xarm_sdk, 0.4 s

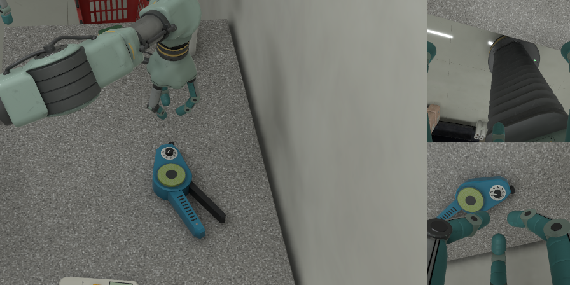R 592 -432 179, 0 0 -100, 100 -4 0, 25, tips 0 -20 147, 18 10 146, -18 10 147. L 447 -75 347, 0 0 -100, 0 -100 0, 142, tips 0 82 147, 71 -41 147, -71 -41 147. Camera -208 -1025 1211, 57 34 -75, 59 -80 8
right.set_servo_cartesian([592.1, -432.0, 178.9, -179.9, 0.1, 87.8])
right.set_gripper_position(149)
right.move_thumb(0.0, -20.4, 146.7)
right.move_index(17.7, 9.7, 146.1)
right.move_middle(-18.0, 10.3, 146.8)
left.set_servo_cartesian([446.9, -74.9, 346.6, -179.9, 0.2, 0.0])
left.set_gripper_position(850)
left.move_thumb(0.0, 82.0, 146.6)
left.move_index(71.1, -41.0, 146.5)
left.move_middle(-71.1, -41.1, 146.5)

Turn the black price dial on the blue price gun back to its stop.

right.set_servo_cartesian([592.3, -431.7, 133.6, -179.9, 0.1, 87.8])
right.set_gripper_position(150)
right.move_thumb(0.0, -20.5, 146.7)
right.move_index(18.1, 9.8, 146.2)
right.move_middle(-18.1, 9.8, 146.2)
left.set_servo_cartesian([447.1, -74.3, 301.3, -180.0, 0.0, 0.0])
